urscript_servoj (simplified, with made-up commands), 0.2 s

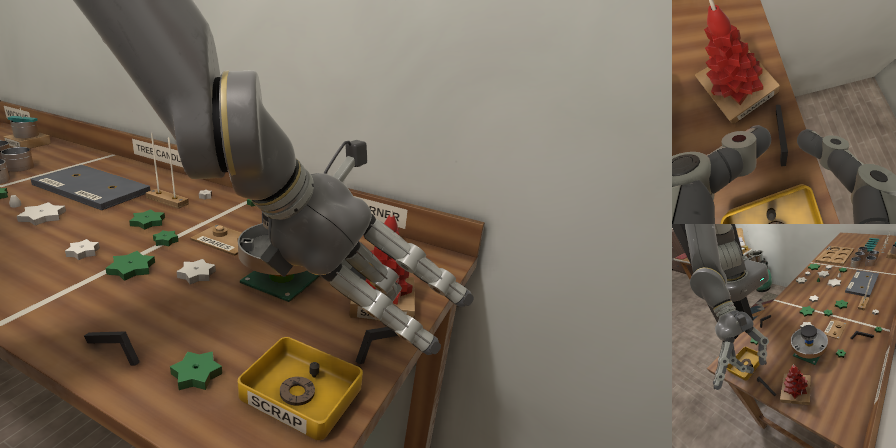R joints 21 15 -24 133 94 26 -42, 506 -317 921, 61 -19 -77, -23 -97 6, 24, tips 0 -24 176, 30 125 157, 0 23 178, -30 122 159. Torso joints 686. Camera 64 -576 1239, 74 52 -43, 59 -80 5
servoj([0.3698, 0.2564, -0.4259, 2.3199, 1.6479, 0.4515, -0.7280])
rq_move(215)
set_thumb([0.000, -0.024, 0.176])
set_index([0.030, 0.125, 0.157])
set_middle([0.000, 0.023, 0.178])
set_ring([-0.030, 0.122, 0.159])
set_torso([0.686])

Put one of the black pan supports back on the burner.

servoj([0.3864, 0.3517, -0.4377, 2.3304, 1.8049, 0.5575, -0.9650])
set_ring([-0.030, 0.126, 0.156])
